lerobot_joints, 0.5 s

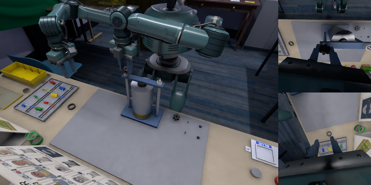R joints 123 55 -111 93 -71 94 -54, 473 -312 247, 1 1 -100, 100 0 1, 38. L joints 110 2 -84 84 -71 98 -108, 389 -72 275, 1 -1 -100, 21 98 0, 31. Torso joints 348. Base. Camera 859 208 672, -64 -30 -70, -41 91 -2
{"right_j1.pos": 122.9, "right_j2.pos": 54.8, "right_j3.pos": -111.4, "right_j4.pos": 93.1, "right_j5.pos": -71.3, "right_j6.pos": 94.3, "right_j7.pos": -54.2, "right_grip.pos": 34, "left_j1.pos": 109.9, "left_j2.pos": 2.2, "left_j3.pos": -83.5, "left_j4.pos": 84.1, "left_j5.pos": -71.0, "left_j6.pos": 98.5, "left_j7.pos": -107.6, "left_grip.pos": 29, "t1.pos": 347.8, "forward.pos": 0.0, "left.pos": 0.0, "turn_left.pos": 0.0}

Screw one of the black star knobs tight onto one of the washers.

{"right_j1.pos": 122.9, "right_j2.pos": 54.8, "right_j3.pos": -111.5, "right_j4.pos": 93.1, "right_j5.pos": -71.3, "right_j6.pos": 94.3, "right_j7.pos": -54.2, "right_grip.pos": 34, "left_j1.pos": 108.0, "left_j2.pos": 1.4, "left_j3.pos": -81.2, "left_j4.pos": 83.4, "left_j5.pos": -72.9, "left_j6.pos": 101.1, "left_j7.pos": -132.3, "left_grip.pos": 38, "t1.pos": 347.9, "forward.pos": -0.1, "left.pos": 0.1, "turn_left.pos": 0.0}
